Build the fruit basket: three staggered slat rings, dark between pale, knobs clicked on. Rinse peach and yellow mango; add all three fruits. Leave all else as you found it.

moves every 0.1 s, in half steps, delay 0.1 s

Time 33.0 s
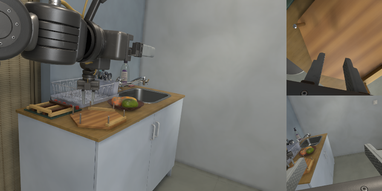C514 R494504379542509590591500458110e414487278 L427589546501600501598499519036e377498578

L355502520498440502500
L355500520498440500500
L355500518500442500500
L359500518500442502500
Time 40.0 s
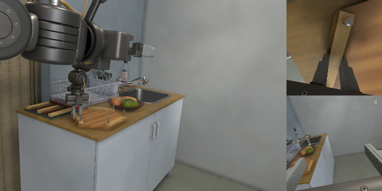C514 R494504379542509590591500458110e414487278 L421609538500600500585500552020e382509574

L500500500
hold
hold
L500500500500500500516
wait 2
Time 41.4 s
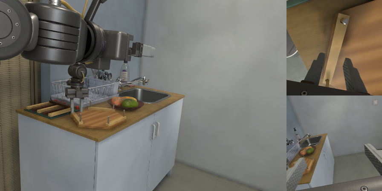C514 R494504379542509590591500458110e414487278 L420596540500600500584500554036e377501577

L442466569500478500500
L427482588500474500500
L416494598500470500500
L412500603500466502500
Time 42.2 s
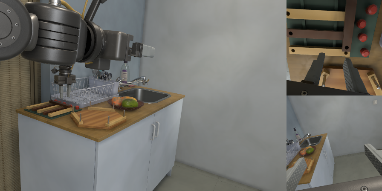C514 R494504379542509590591500458110e414487278 L390590574500600499558501582036e336490582

L449530559500482500500e466496494
L472536535500490500500e492504498
L489532515e506504500
L498522502e510504501
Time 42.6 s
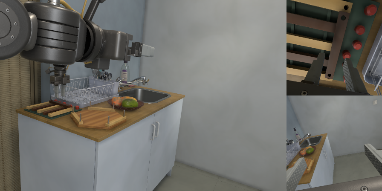C514 R494504379542509590591500458110e414487278 L382594585500600499548500588036e332490581

L500510498e506502500
Le502500500
hold
hold
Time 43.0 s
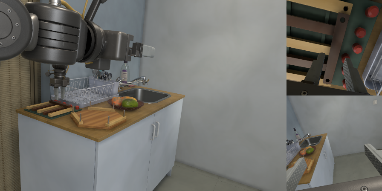C514 R494504379542509590591500458110e414487278 L381597585500600500548500588036e333491581

L500508500
L500518500500498500500
L500530500
L500538500
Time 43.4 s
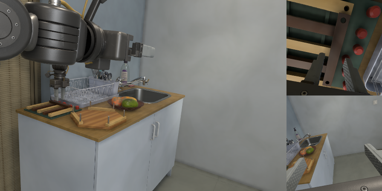C514 R494504379542509590591500458110e414487278 L381600585500600500547500588036e335491581

L500536500
L498526500
L500512500
hold
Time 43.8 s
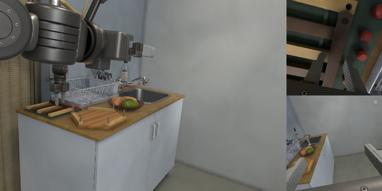C514 R494504379542509590591500458110e414487278 L381606585500600500547500588036e338493582

hold
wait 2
L500500500500500500464
hold
hold
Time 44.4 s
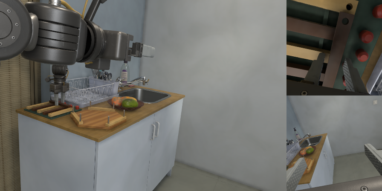C514 R494504379542509590591500458110e414487278 L381606585500600500547500588029e338493582

hold
hold
hold
L500492500
L500480500
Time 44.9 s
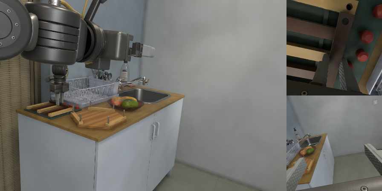C514 R494504379542509590591500458110e414487278 L381606585500600500547500588020e338493582

L502458500
L506434498
L518424497500504500500
L540432492500508500500
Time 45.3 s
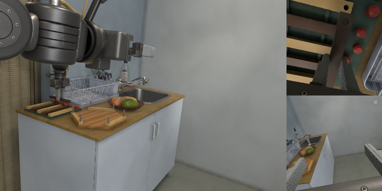C514 R494504379542509590591500458110e414487278 L382596585500600500547500588020e334491581

L571452488500512502500
L601472484500516502500
L625486481500520502500
L637496478500522500500e624522501
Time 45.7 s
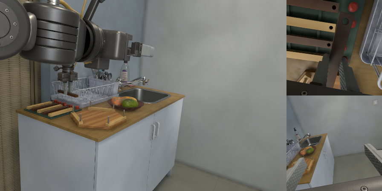C514 R494504379542509590591500458110e414487278 L400587582500600500557500582020e346493582

L640500476500522500500e635514491
L641498478500522498500e635512481
L639498478502522500500
L640500476502524500500
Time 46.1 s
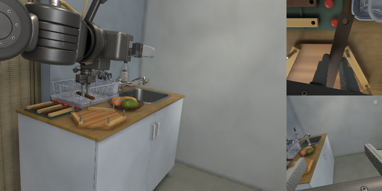C514 R494504379542509590591500458110e414487278 L425587578500600499567501574020e366495581

L640500476500524500500e637500448
L641500478500524498500e636492435
L639498480502522498500
L635502477502522498500
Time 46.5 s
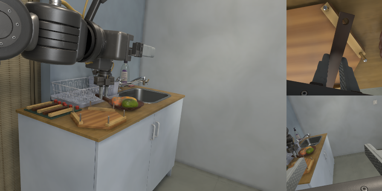C514 R494504379542509590591500458110e414487278 L456587573499600499580501560020e401496567

L611510480502518500500e624512399
L575522488502512498500e585518421
L538526496502506498500e547520451
L510524503e519516479
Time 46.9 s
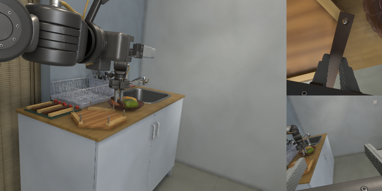C514 R495504378542509590591501458110e414487278 L473590570499600500585500553020e418498552

L500518504
L498508502
hold
hold
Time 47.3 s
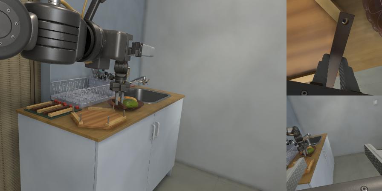C514 R494504379542509590591500458110e414487278 L473593571500600500585500553020e420501549

hold
L498504500
L498508502
L500516500
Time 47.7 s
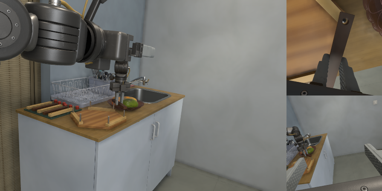C514 R494504379542509590591500458110e414487278 L473594571500600500585500553020e420501549

L502522500
L500530500
L500536500
L500536500
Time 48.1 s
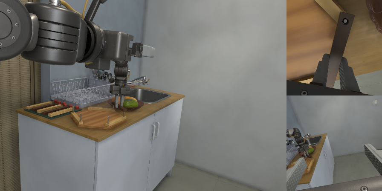C514 R494504379542509590591500458110e414487278 L473599571500600500585500553020e421506546

L500536500
L500526500
L500518500
hold
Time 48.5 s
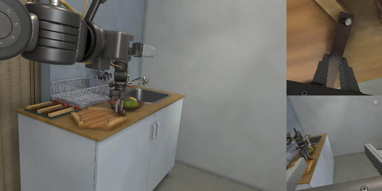C514 R494504379542509590591500458110e414487278 L473605571500600500585500553020e423510543

hold
hold
L498500500500500500516
hold
hold
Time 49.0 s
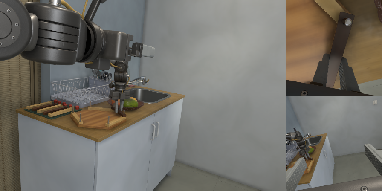C514 R494504379542509590591500458110e414487278 L473605571500600500585500553020e423511543

L500500500
hold
hold
L500494500
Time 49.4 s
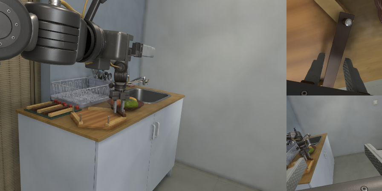C514 R494504379542509590591500458110e414487278 L473605571500600500585500553036e423511543

L500482500
L498462500500502500500
L492440500
L474432499500508500500
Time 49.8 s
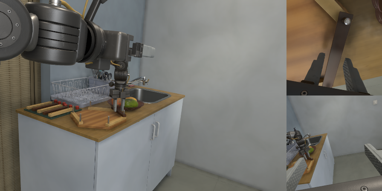C514 R494504379542509590591500458110e414487278 L473602571500600500585500552036e422508545

L448440497500516500500
L416460495498528500500
L388478494498538500500
L370494493500542502500
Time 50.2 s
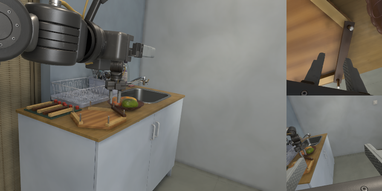C514 R494504378542509590591500458110e414487278 L461590570500600500592500540036e402496566

L364500490500544502500e382484570
L360502490498546502500e381486559
L358502488498548502500e377490549
L360500490498546502500e378492539
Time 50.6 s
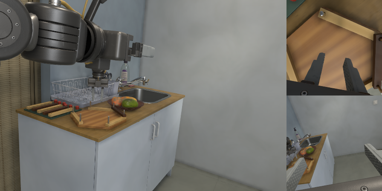C514 R494504379542509590591500458110e414488278 L435589568500600501599500511036e378493578

L360502490498546502500
L360502490498546500500
L360502490500546500500
L370506491500542502500
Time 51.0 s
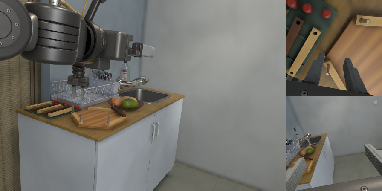C514 R494504379542509590591500458110e414488278 L407590566501600500598500479036e352493582

L386516492500538502500
L412530493498530502500
L438544497498522500500
L464548500500512500500
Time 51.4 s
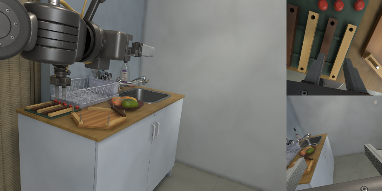C514 R494504379542508590591500458110e414488278 L387593564500600500590500456036e337494582

L482542501
L496526500
hold
hold
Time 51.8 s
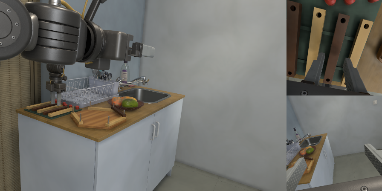C514 R494504379542509590591500458110e414488278 L383601564500600501588500452036e337494582

hold
L500500500
L500502500
L500508500
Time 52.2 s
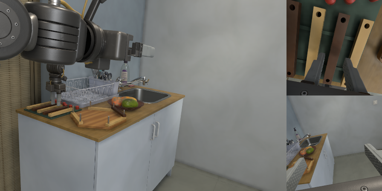C514 R494504379542509590591500458110e414488278 L383601564500600501588500453036e338494582

L500516500
L500530500
L500538500
L500536500
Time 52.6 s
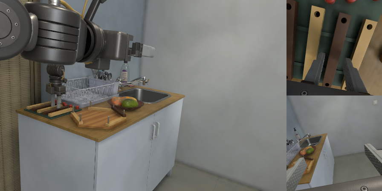C514 R494504379542509590591500458110e414488278 L383605564500600500588500453036e340495582

L502526500
hold
hold
hold
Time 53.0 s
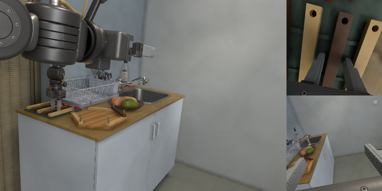C514 R494504379542509590591500458110e414488278 L383610564500600500588500453036e344496582

hold
hold
L500500500500498500464
hold
hold
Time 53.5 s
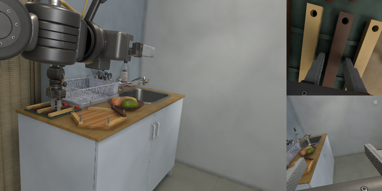C514 R494504379542509590591500458110e414488278 L383609564500600501588500453030e344496582

hold
hold
hold
L500494500
L500484500
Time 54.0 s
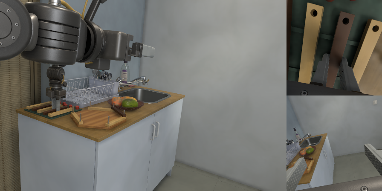C514 R494504379542509590591500458110e414488278 L383609564500600501588500453020e343496582

L500464500
L500440500
L506424500
L516422501
